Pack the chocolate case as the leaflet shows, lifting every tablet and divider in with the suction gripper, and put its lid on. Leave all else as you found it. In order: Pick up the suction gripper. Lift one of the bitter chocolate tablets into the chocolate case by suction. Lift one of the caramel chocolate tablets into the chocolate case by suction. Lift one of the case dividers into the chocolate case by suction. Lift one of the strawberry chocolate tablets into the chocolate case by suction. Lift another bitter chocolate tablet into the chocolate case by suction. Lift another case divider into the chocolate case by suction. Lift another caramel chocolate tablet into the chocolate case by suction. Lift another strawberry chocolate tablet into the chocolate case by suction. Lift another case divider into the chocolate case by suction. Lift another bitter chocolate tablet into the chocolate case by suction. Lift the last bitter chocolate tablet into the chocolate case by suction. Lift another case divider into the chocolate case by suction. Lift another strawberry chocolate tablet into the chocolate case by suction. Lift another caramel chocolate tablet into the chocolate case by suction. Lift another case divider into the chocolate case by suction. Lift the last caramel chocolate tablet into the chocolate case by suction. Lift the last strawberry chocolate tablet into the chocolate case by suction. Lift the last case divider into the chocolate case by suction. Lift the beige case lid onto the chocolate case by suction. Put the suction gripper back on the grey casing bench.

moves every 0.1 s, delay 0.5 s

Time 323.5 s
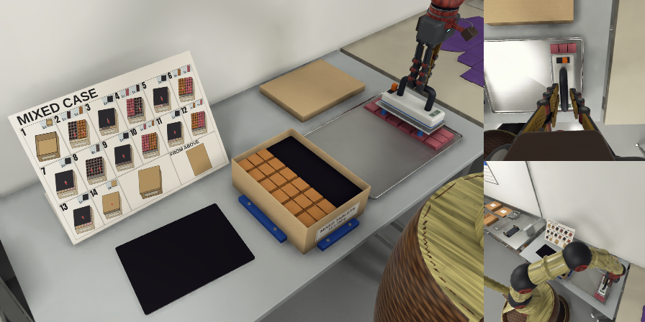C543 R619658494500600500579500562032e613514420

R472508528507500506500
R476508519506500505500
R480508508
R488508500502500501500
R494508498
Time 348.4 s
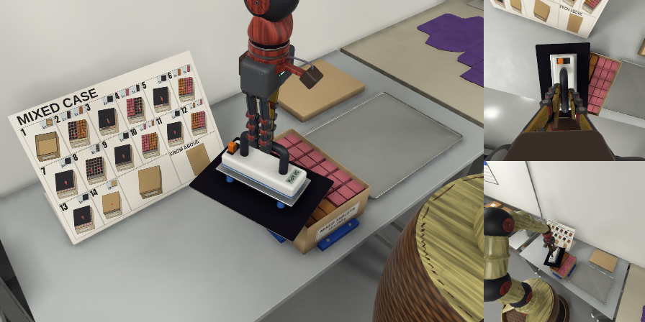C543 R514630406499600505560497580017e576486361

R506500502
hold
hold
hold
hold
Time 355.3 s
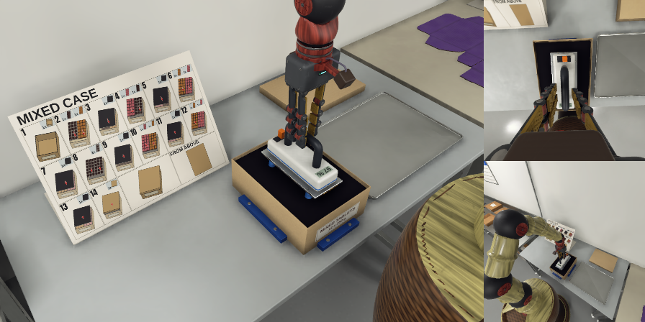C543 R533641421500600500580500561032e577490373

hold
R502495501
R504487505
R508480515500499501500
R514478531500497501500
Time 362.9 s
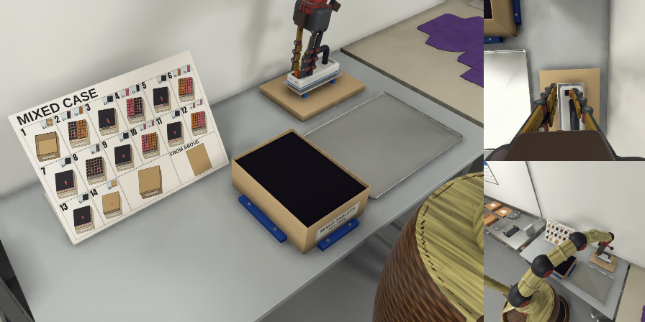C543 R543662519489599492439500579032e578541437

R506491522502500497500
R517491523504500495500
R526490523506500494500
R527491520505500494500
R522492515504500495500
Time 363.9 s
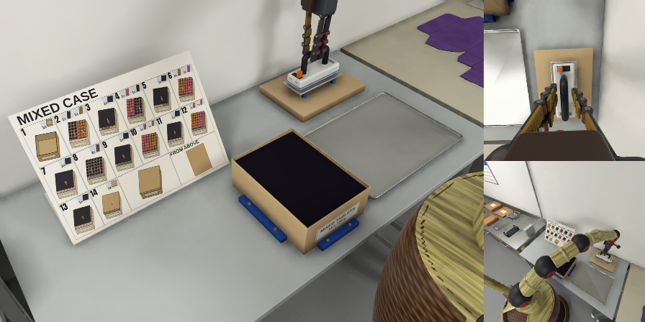C543 R553656534498600498439500579032e580545441

hold
hold
hold
hold
R500497498
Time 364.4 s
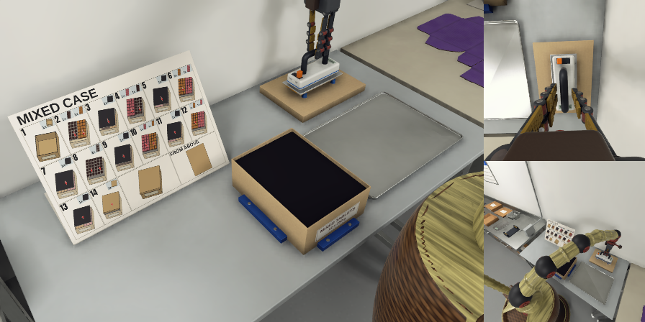C543 R555656535500600500439500579032e580545441

hold
hold
hold
hold
R499494497
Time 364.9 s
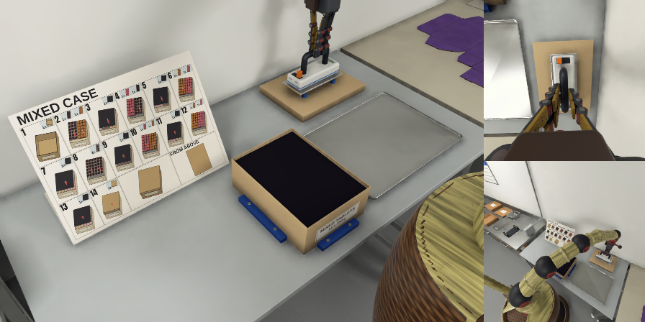C543 R555656535500600500439500579018e580544440

R498486494
R494474486500501500500
R488463475500503500500
R482458464500508500500
R478458457500514500500
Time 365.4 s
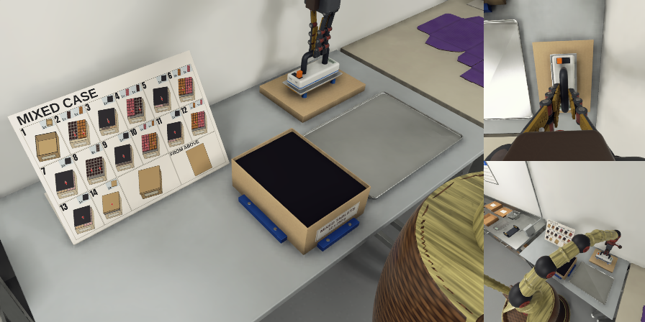C543 R555656535500600500439500579017e580544440

R478463454499520500500
R480469452499525500500
R483475450499528500500
R485479446499529500500
R487482443499529500500
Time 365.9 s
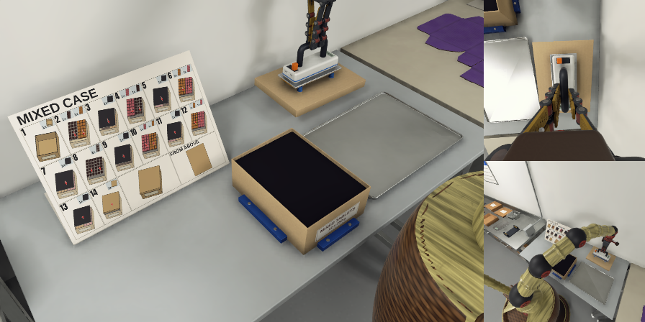C543 R550643524500600501445499584017e579531433

R489484441499528500500
R490487441498528500500
R492490441498528500500
R494493441498529500500
R497494441499529501500
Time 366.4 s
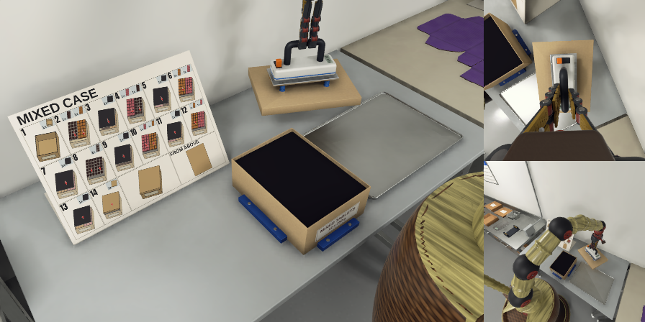C543 R541631499500600501488499599017e577511415

R499493441498529502500
R500493441498528502500
R501493441498526502500
R500494440499523502500
R500495441499518503500
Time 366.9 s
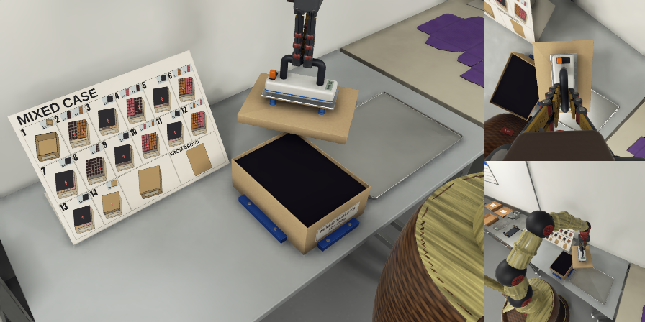C543 R537627470499600501537500593017e578497396

R501497445499512503500
R502499453499506503500
R502501467499502502500
R503502481499500502500
R502502492
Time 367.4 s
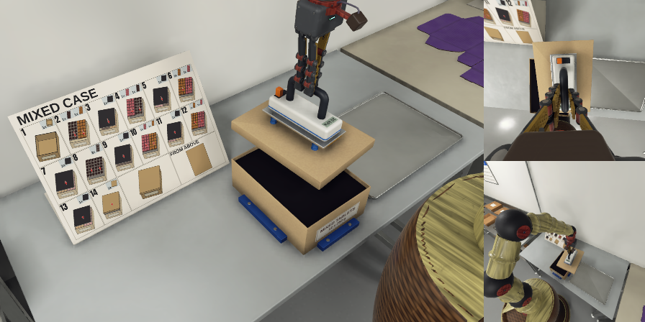C543 R536625440495600502574502567017e583487376

R502500498
hold
hold
hold
hold
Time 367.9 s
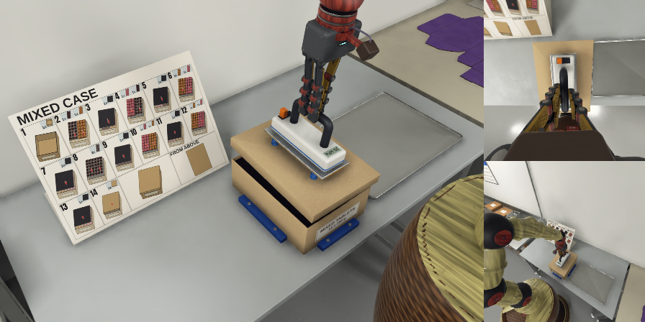C543 R537627422491600501579507561017e589483363

hold
R502498501
R503498502
hold
hold
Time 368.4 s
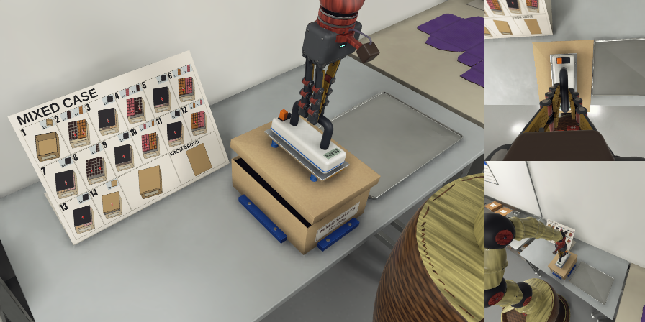C543 R537627422491600501579506561017e589483363

hold
R502501499
R502505499500501500500
R501508500
R498506501
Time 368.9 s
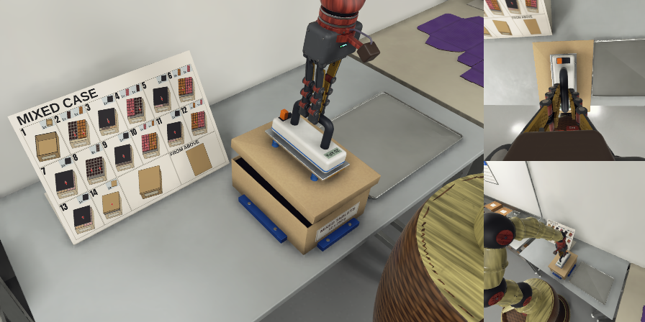C543 R537627422491600501579506561017e589483363

R496504500
R493502500
R493504500500500498500
R493508500500500497500
R494512500499500496500
R496513500500500497500
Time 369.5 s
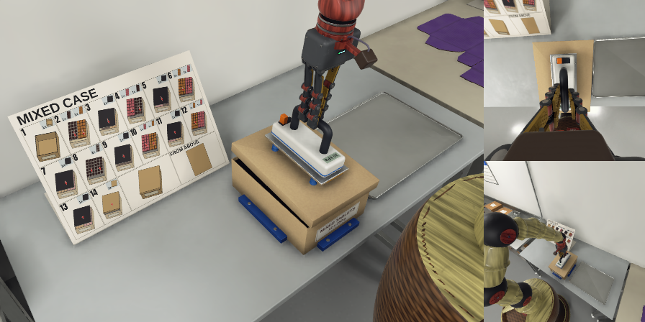C543 R536631423491600501579506561017e586485366

R499510500500500498500
R502505499
R504501499500500500500
hold
hold
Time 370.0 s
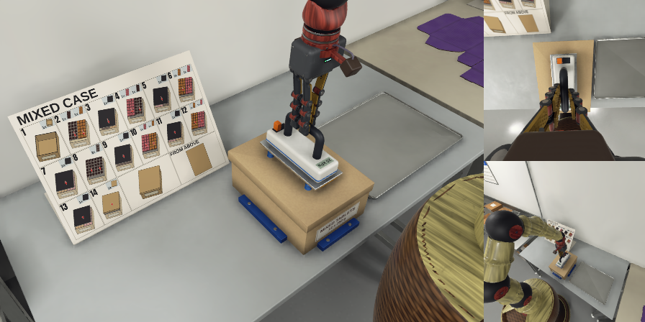C543 R533635423496600501579502561017e581487370

R501497500500500501500
hold
hold
hold
hold
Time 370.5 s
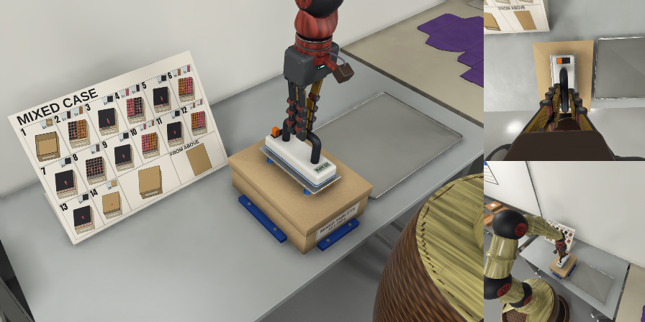C543 R532638423499600501579501561017e578489372

hold
hold
hold
R502497500500500501515
R502499500500500500500
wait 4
R501499499
R495502507500500499500
R486507519
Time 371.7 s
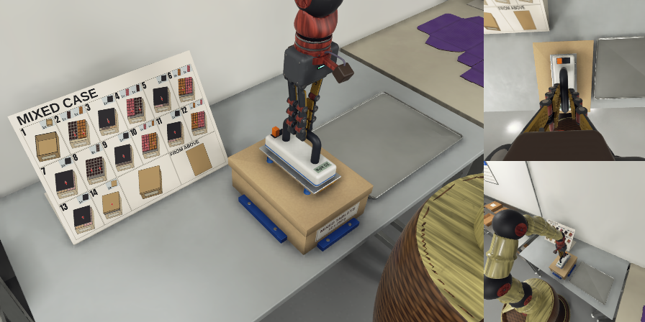C543 R532638423499600501579501561018e578489372

R478513530499500499500
R475517534
R478516531
R486512523
R496506515
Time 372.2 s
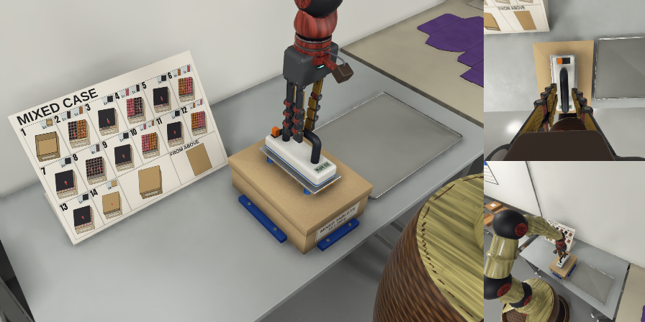C543 R531639424499600501579500561032e577490373

R505501509
R509498507
R510498506
R506498503
R500497498
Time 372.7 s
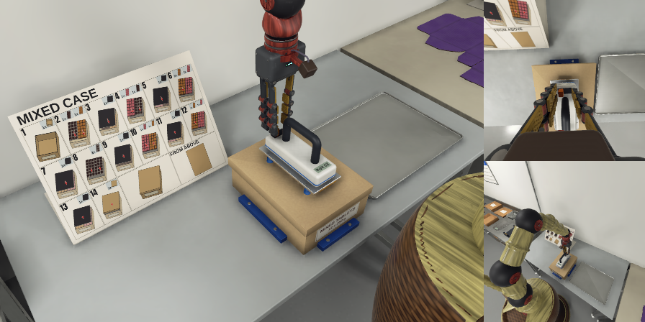C543 R520647440501600499579500561032e566500387

R497495490
R499492482
R509487472
R521482464
R527480464
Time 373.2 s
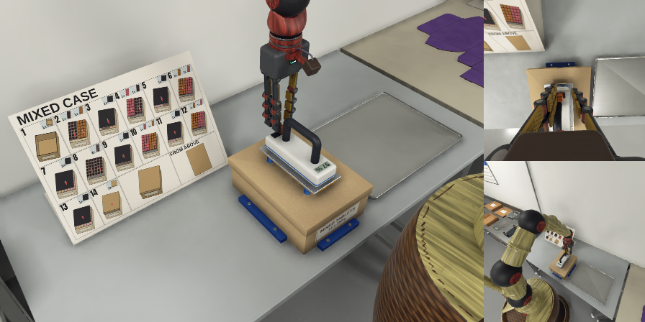C543 R522647442500600500579500561032e567500388

R526482468
R518488478
hold
R502499499
hold
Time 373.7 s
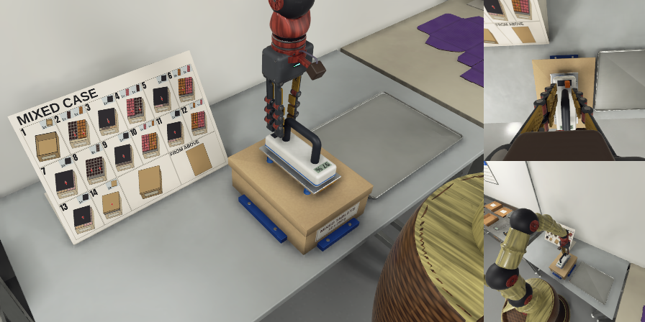C543 R526642430500600500579500561032e574492377

hold
R503497499500500500477
hold
R502498499
hold
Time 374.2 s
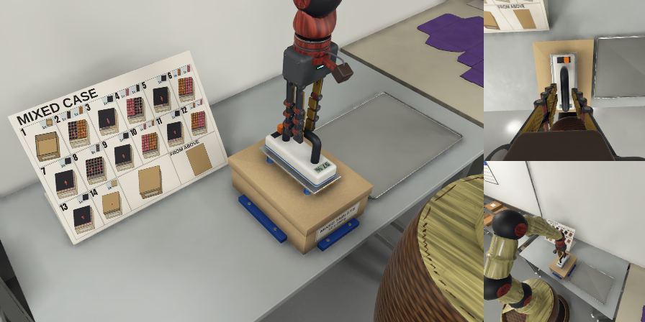C543 R532638423500600500579500561032e577489373

hold
hold
hold
hold
hold
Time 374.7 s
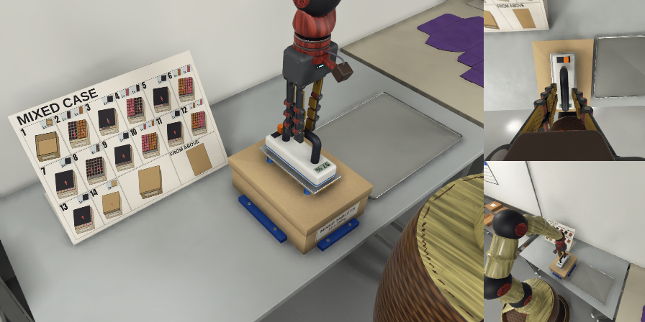C543 R532638423500600500579500561031e578489372

hold
R501497501
R499489504
R497482512500499500500
R491479528501497501500
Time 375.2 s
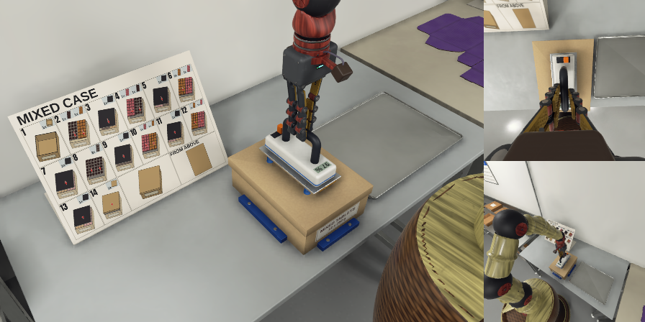C543 R532638423500600500579500561017e578489373

R487483542500495501500
R482490553500493500500
R481497555501492500500
R481500554502493501500
R482499553502493501500
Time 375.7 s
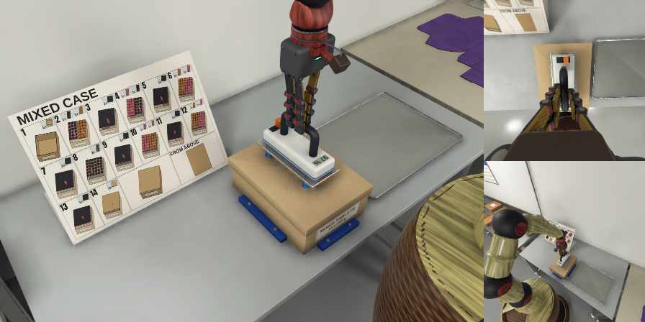C543 R530634428500600500578500562017e578489373

R483499553501492501500
R483500553501492501500
R482501554501493501500
R482502554502493501500
R482507552501492501500
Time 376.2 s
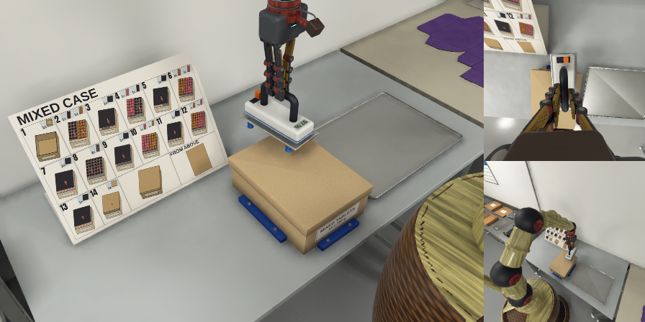C543 R521632452500600499571500570017e571495386

R484514548501493501500
R487528539501495501500
R491539527
R496545512
R500541503
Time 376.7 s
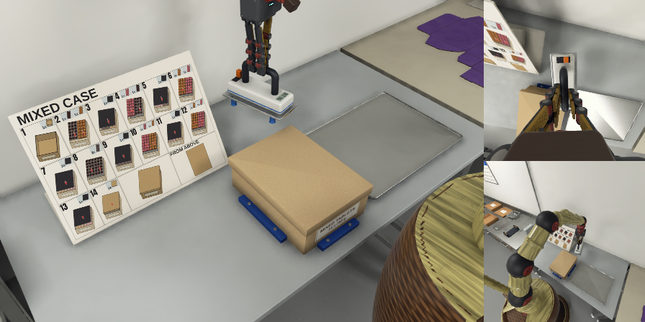C543 R511634479501600499561501579017e563508404

R502531498
R502521497501500500500
R501511499
R500507499
R500502499
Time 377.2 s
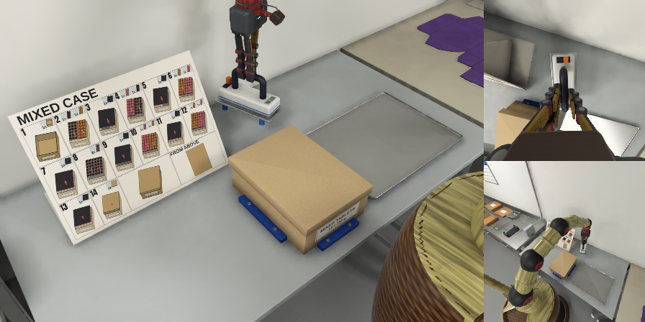C543 R505652495500600499556501583017e556527418

hold
hold
R501497499
hold
hold
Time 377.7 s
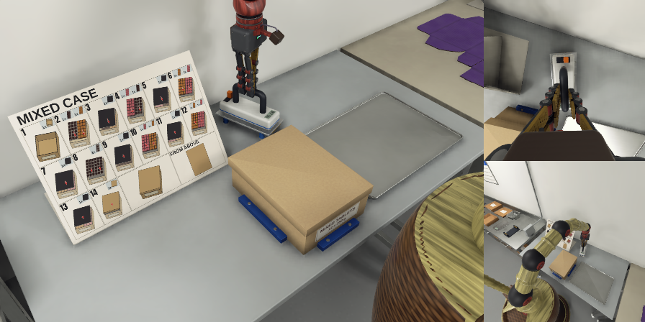C543 R505662495500600500556500583017e554533421

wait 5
R501498499500500500540
R501498499500500500540
R501498499500500500540
R501498499500500500540
R501498499500500500540
R501499499500500500539
hold
hold
hold
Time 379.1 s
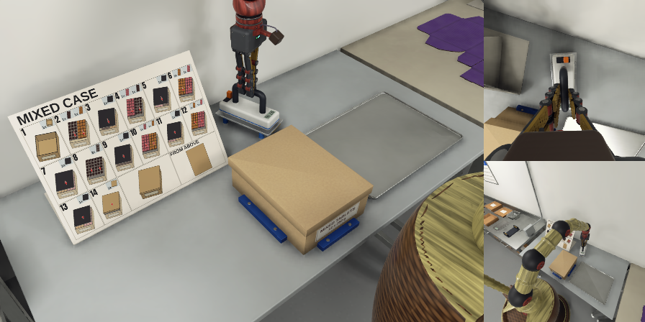C543 R505662495500600500556500583021e554533421

R502498499
hold
R502491499
R501482499
R501465499
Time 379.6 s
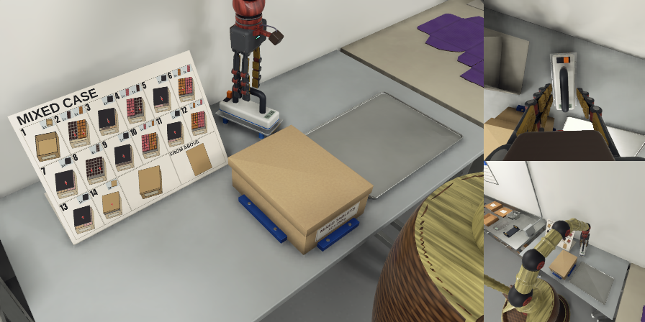C543 R505662494500600500556500583059e554534421

R501451499
R501441500
R501443499
R501454499
R501467500
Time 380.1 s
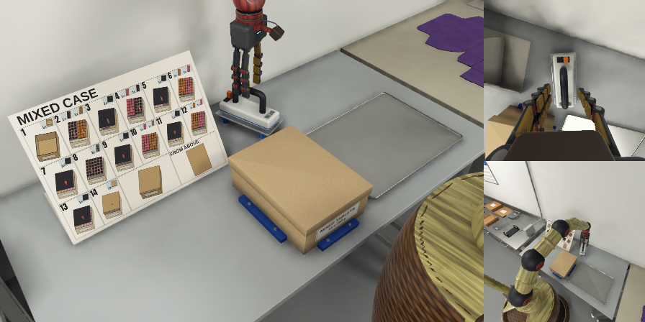C543 R506656494500600500556500583060e555530419

R501482500
hold
hold
hold
hold
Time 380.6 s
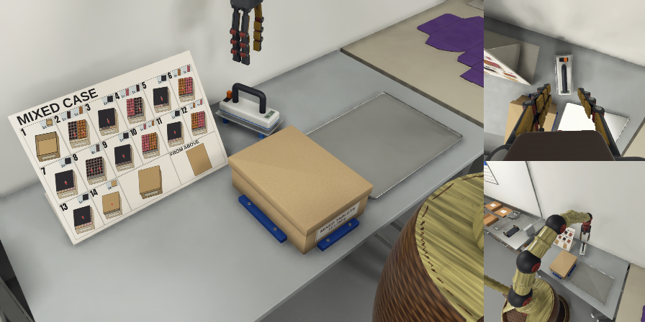C543 R506632494500600500556500583060e559518414

hold
hold
R501498499
hold
hold
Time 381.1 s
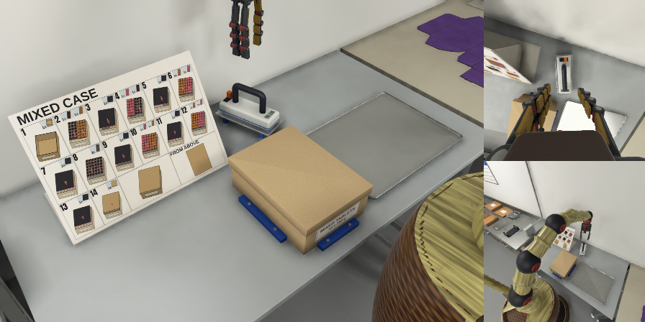C543 R505630494500600500556500583060e559517414

hold
hold
hold
hold
hold
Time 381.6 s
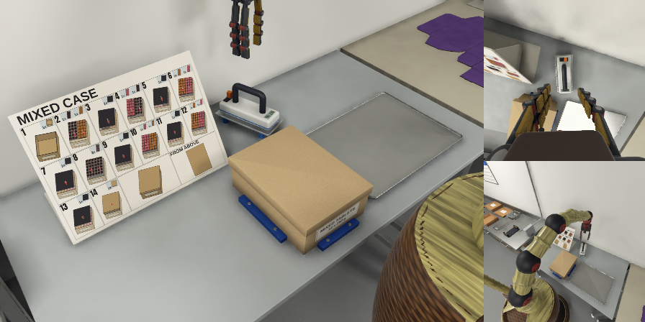C543 R505630494500600500556500583060e559517414

done
